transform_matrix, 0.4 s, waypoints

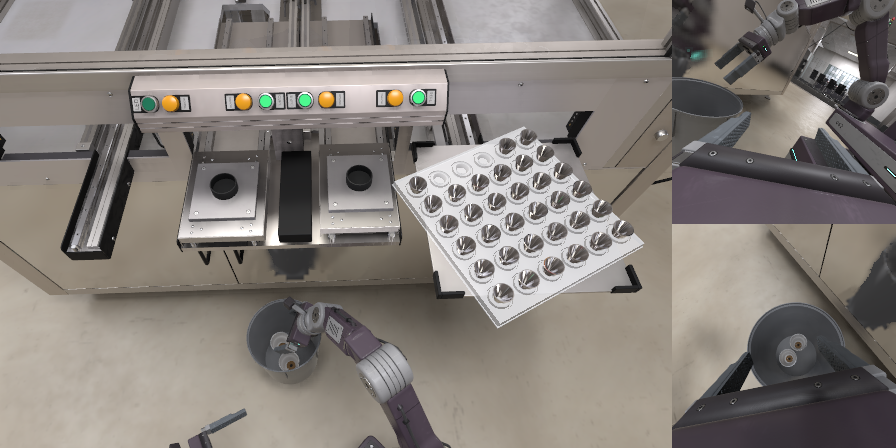R 574 -217 371, 45 22 -86, 43 -90 0, 110. L 438 38 393, -30 -94 -14, -93 26 25, 110. Camera 177 -8 1632, 37 -39 -84, -73 -68 0
right matrix: 0.779 0.433 0.454 0.574 0.372 -0.902 0.221 -0.217 0.505 -0.003 -0.863 0.371; gripper: 0.110
left matrix: 0.203 -0.931 -0.302 0.438 -0.204 0.262 -0.943 0.038 0.958 0.254 -0.136 0.393; gripper: 0.110

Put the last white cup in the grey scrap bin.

right matrix: 0.780 0.433 0.452 0.575 0.372 -0.901 0.221 -0.218 0.503 -0.004 -0.864 0.371
left matrix: 0.202 -0.932 -0.302 0.438 -0.204 0.262 -0.943 0.038 0.958 0.252 -0.137 0.393
